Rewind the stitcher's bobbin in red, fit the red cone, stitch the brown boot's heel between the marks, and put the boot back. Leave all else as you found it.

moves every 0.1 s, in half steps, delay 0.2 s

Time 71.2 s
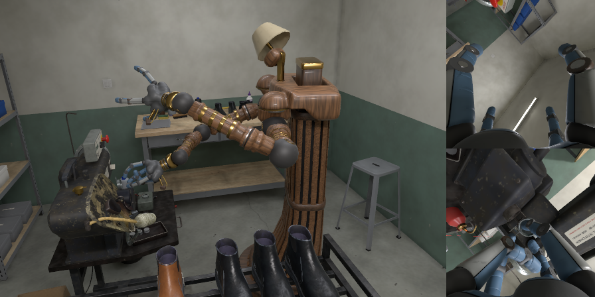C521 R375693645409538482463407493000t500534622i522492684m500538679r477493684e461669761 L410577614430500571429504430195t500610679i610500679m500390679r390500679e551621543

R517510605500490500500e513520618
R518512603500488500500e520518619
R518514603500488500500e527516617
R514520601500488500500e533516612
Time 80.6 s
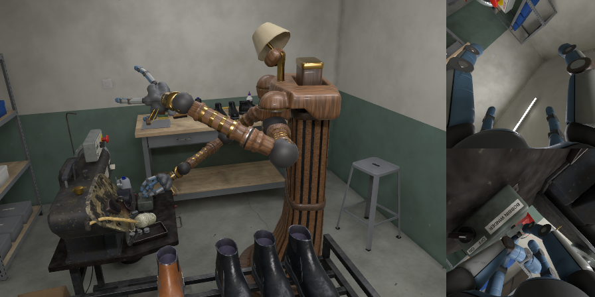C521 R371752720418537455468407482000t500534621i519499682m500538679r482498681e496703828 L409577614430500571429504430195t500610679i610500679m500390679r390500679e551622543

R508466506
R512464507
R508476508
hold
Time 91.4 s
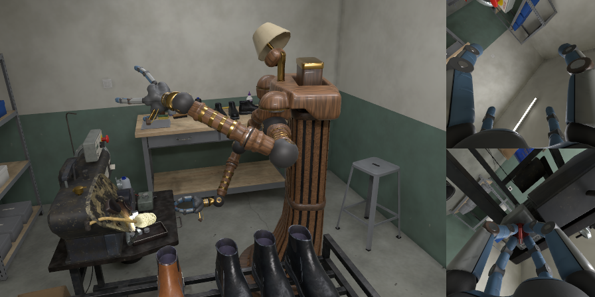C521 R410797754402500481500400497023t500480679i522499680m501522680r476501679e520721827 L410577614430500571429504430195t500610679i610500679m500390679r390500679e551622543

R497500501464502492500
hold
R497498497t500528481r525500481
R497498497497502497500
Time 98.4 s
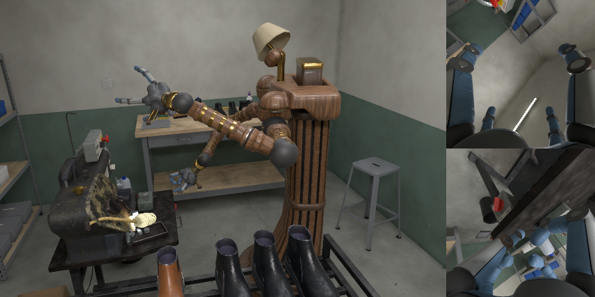C521 R410762746431572496429431488015t500500679i534500632m500534632r466500632e496686846 L409577614430500571429504430195t500610679i610500679m500390679r390500679e551622543

R421520450530494495500e417478387
R423522450530494495500e428482381
R431518462523496497500e449488400
R449516481e474498437
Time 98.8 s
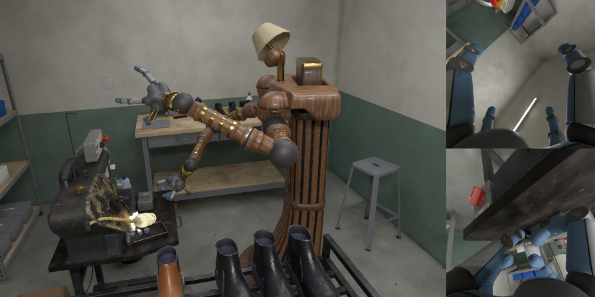C521 R393766735434574509427439470015t500500679i534500632m500534632r466500632e476680824 L409577614430500571429504430195t500610679i610500679m500390679r390500679e551622543

R468512499502500501500
R481504509
R489496511496500500500
R495488513492500499500
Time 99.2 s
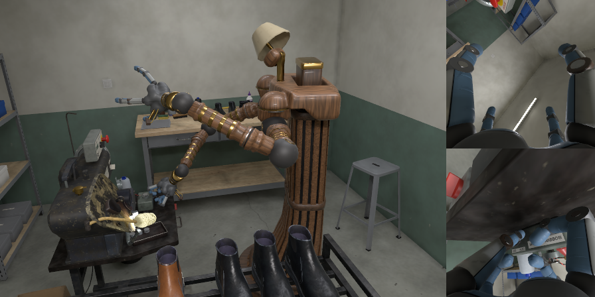C521 R383769732435574515426443464015t500500679i534500632m500534632r466500632e469678810 L409577614430500571429504430195t500610679i610500679m500390679r390500679e551622543

R498486516486500498500
R499486517477500497500
R498486521472500495500
R497486523468500493500t500501499e528504557
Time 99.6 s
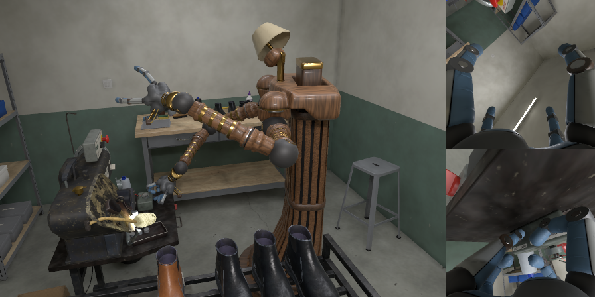C521 R382767733436576509426441469016t500499679i534500632m500534632r466500632e471678814 L409577614430500571429505430195t500610679i610500679m500390679r390500679e551622543

R497490523464500493500e532506557
R497494523462500493500t500501499
R497496523462500493500
R496498524462500493500
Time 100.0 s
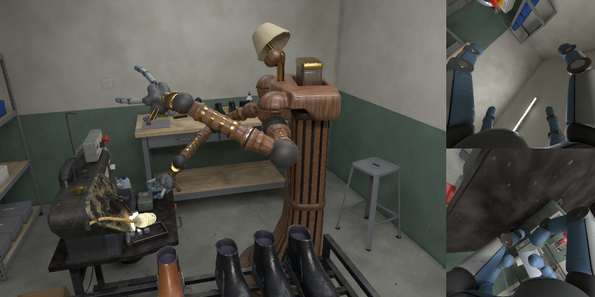C521 R381765735440579489423439484015t500499679i534500632m500534632r466500632e477680826 L410577614430500571429504430195t500610679i610500679m500390679r390500679e551622543

R496500524464500493500t500501500e533510540
R496502524464502492500
R495506526464502492500
R495508526464502492500
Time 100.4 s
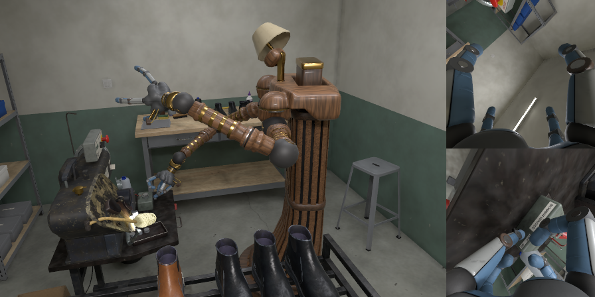C521 R381765737444576467419441501014t500501678i534500632m500534632r466500632e486683836 L410577614430500571429504430195t500610679i610500679m500390679r390500679e551622543

R495510526466502492500e509488521
R494510526468502493500t500499501e503486514
R494512524474502494500t500498501e506500507
R494510524486504496500e510512502
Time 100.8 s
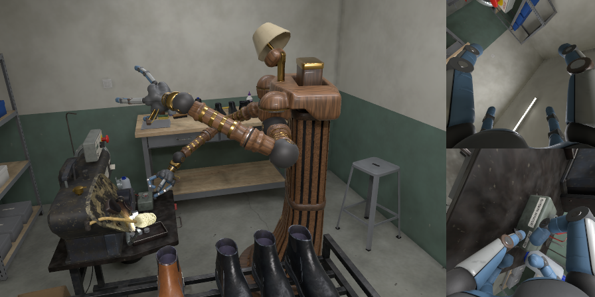C521 R381765738448567446416448516013t500502678i534500632m500534632r466500632e490683841 L410577614430500571429504430195t500610679i610500679m500390679r390500679e551622543

R496506516499502497500t500498501e505512498
R501498503512502498500e494500493
R508488492523502503500
R519478491528500505500
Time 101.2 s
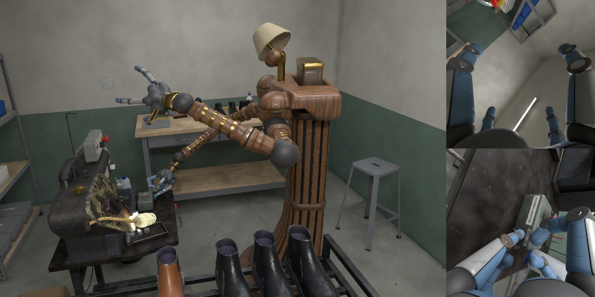C521 R381764738449563441415451521015t500499679i534500632m500534632r466500632e492684843 L410577614430500571429504430195t500610679i610500679m500390679r390500679e551622543

R528470495530500506500t500501499
R529462508532502507500
R525456517532502507500e490474509
R524454521530500506500e484462508
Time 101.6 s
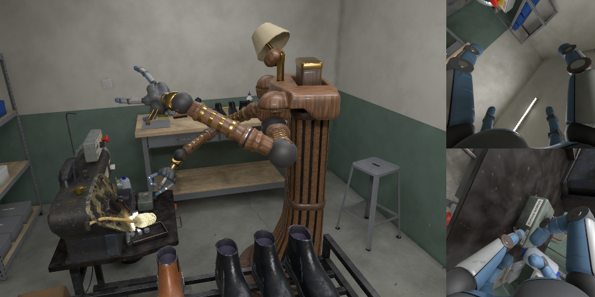C521 R385760738447572455417445511015t500500679i534500632m500534632r466500632e492684843 L409577615430500571429504430195t500610679i610500679m500390679r390500679e551622543

R524456521530498506500e480458507
R526456522530500506500e479458504
R526458522530500506500
R526456522531500504500
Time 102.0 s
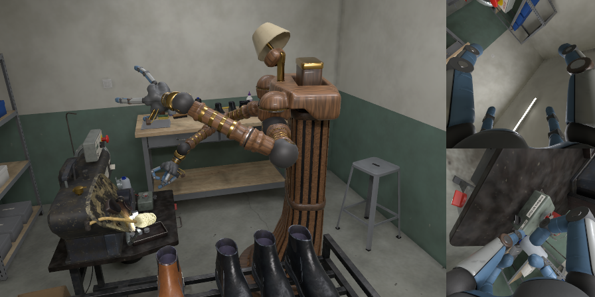C521 R389750743443577472420440497015t500500679i534500632m500534632r466500632e491677845 L409577614430500571429504430195t500610679i610500679m500390679r390500679e551622543

R522462520526500505500
R513480510514500502500
R506496502
hold
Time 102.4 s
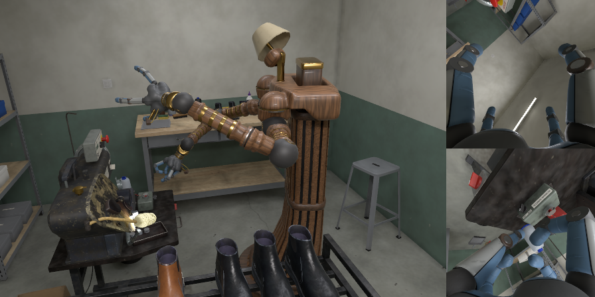C521 R394742747439579487423438485015t500500679i534500632m500534632r466500632e487669846 L410577614430500571429504430195t500610679i610500679m500390679r390500679e551622543

hold
hold
hold
hold
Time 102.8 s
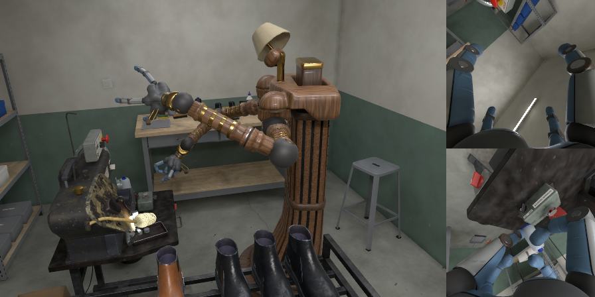C521 R394742747440579488422439485015t500500679i534500632m500534632r466500632e486668846 L409577614430500571429504430195t500610679i610500679m500390679r390500679e551622543

hold
hold
hold
hold
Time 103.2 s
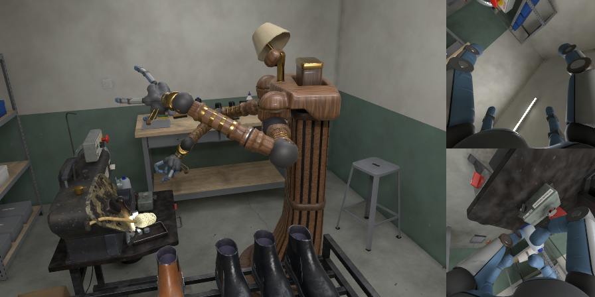C521 R394742747440579488422439485015t500500679i534500632m500534632r466500632e486668846 L410577614430500571429504430195t500610679i610500679m500390679r390500679e551622543

hold
hold
hold
hold
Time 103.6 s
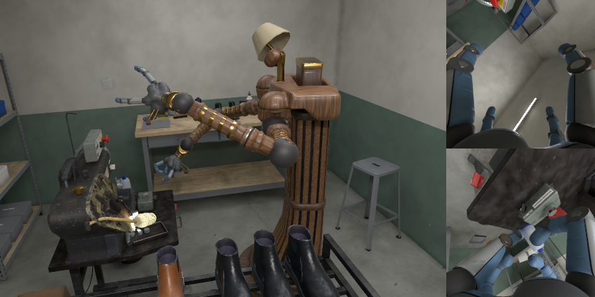C521 R394742747440579488422439485015t500500679i534500632m500534632r466500632e486668846 L409577614430500571429504430195t500610679i610500679m500390679r390500679e551622543

hold
hold
hold
hold
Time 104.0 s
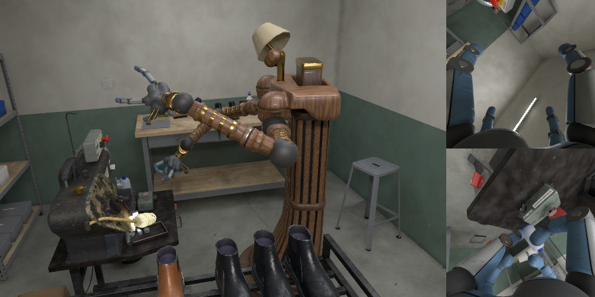C521 R394742747440579488422439485015t500500679i534500632m500534632r466500632e486668846 L409577614430500571429504430195t500610679i610500679m500390679r390500679e551622543

hold
hold
hold
hold
